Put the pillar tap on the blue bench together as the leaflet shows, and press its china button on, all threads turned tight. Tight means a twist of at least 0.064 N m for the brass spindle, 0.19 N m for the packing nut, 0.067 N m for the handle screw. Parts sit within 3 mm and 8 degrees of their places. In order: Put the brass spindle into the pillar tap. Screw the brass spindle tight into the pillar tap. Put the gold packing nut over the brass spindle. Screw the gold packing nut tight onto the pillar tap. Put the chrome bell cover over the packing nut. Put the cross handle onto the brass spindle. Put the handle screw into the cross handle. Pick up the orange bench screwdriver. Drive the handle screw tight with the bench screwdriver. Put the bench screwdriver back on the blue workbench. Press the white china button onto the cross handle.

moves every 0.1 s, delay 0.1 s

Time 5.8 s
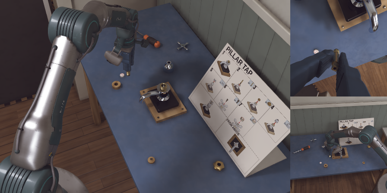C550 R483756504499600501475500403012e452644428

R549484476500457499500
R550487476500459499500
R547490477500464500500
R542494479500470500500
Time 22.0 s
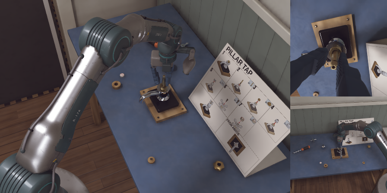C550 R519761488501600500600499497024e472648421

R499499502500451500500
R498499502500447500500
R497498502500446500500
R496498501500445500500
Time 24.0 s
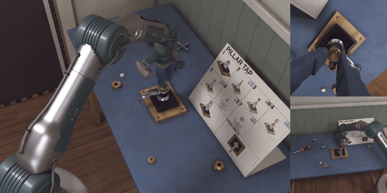C550 R516761487501600501439501421024e470645420

R504499498500445500500
R504499498500445500500
R504498499500445500500
R503498500500448500500
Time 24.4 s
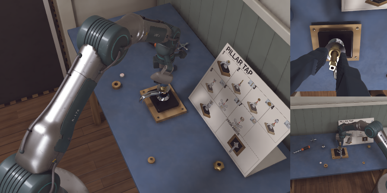C550 R518761486500600501518501402024e471646420

R501499501500461500500
R500499501500476499500
R499499500500489499500
R499499499500497500500
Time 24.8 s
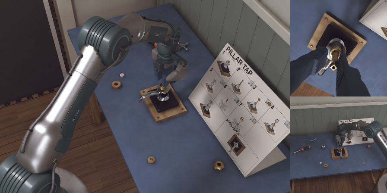C550 R518761487501600500564500423024e472647420

hold
hold
R500498499500500500476
hold
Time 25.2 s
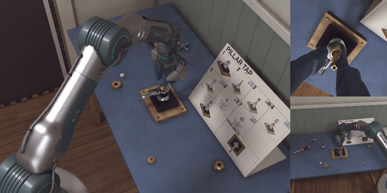C550 R518761487500600500564500424024e472647420

hold
R500499499
hold
hold
R500499498500505500500
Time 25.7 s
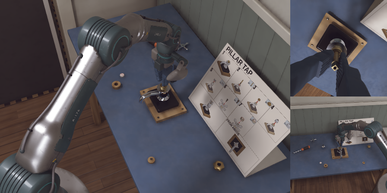C550 R518761488500600500565500424012e472647420

R499499498500513500500
R499499497500524499500
R498499497500534499500
R498499497500543500500
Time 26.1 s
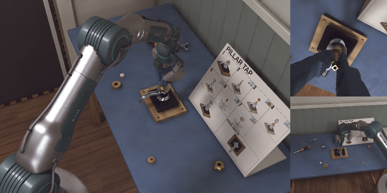C550 R518761487500600500548500412012e471647420

R498499498500550500500
R498499498500554500500
R498499498500555500500
R498499499500555500500
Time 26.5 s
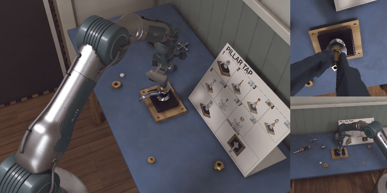C550 R517761487501600501478501402012e471646420

R498499499500555500500
R499499499500555500500
R499499499500555500500
R499499499500554500500
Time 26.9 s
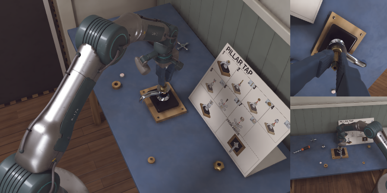C550 R516761488501600500413501450012e470646420

R500499499500554500500
R500499499500555500500
R501499499500555500500
R501499499500555500500
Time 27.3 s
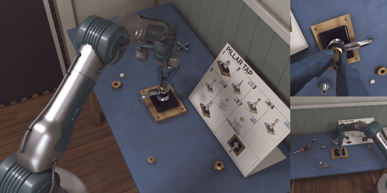C550 R516761489501600500405501530012e470647421

R501499498500555500500
R502499498500555500500
R502499497500555500500
R502499497500555500500
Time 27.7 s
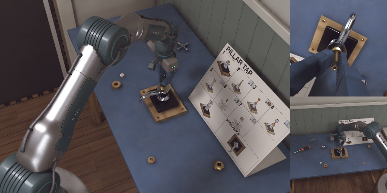C550 R517761490500600500458500591012e471648421

R502499496500555500500
R501499496500555500500
R501499495500555500500
R501499495500554500500
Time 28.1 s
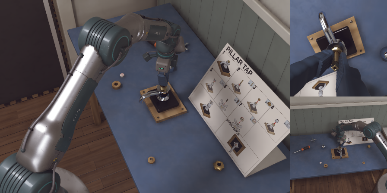C550 R518761490500600501538499592012e471648421

R501499495500554500500
R500499495499555500500
R500499495499555500500
R499499495500551500500
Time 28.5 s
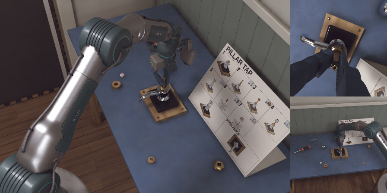C550 R519761489500600501594499535012e472648421

R499499495500543500500
R499499496499530500500
R499499497499514500500
hold
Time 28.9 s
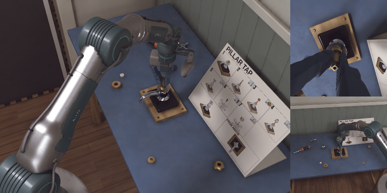C550 R519762488501600501596500472012e472648421

hold
R499499498500500500511
hold
hold
hold
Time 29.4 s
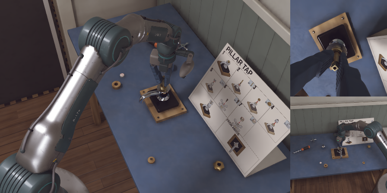C550 R519762488501600501595500469013e472648421

R499499498500499500500
R501499498500497500500
R502498498500495500500
R502498499500487500500
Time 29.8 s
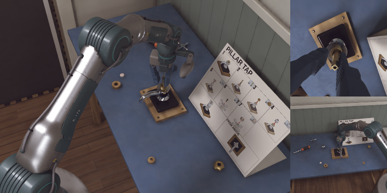C550 R519762488501600500596499471023e472648421

R501498501500477500500
R500499502500466500500
R499499502500459500500
R499498502500453500500
